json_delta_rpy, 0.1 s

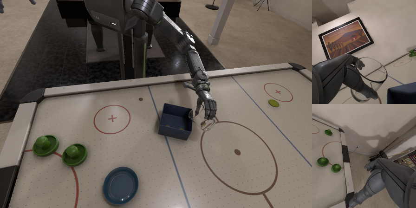R 516 35 475, 0 0 -100, 100 0 0, 81, tips 13 -10 103, 18 89 104, 3 90 105, -11 90 102, -24 88 86. L 315 675 154, 73 25 -64, -47 -49 -73, 70, tips 13 4 105, 17 -79 105, 3 -78 105, -11 -76 102, -23 -73 92. Camera 776 662 666, -60 -27 -75, -50 86 9

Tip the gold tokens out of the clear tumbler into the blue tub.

{"left": {"position": {"x": 0.5, "y": -1.9, "z": 0.1}, "rotation": {"roll": 1.4, "pitch": -0.2, "yaw": 0.0}, "grip": 0.68}}
